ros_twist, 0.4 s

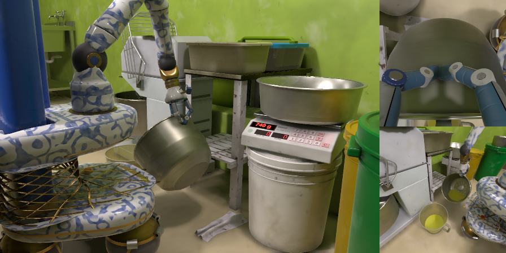R 408 -59 438, 2 -35 -94, -87 46 -19, 2, tips 0 -11 143, 5 -3 140, -7 6 147. Camera -414 -1027 769, 64 72 -26, 75 -66 1

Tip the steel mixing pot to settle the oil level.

twist: {linear: {x: -0.002, y: 0.126, z: 0.108}, angular: {x: -0.41, y: -0.02, z: -0.01}}
gripper: {position: 0.011}
thumb: {thumb_x: 0.000, thumb_y: 0.000, thumb_z: 0.000}
index: {index_x: 0.000, index_y: 0.000, index_z: 0.000}
middle: {middle_x: 0.001, middle_y: -0.002, middle_z: -0.002}
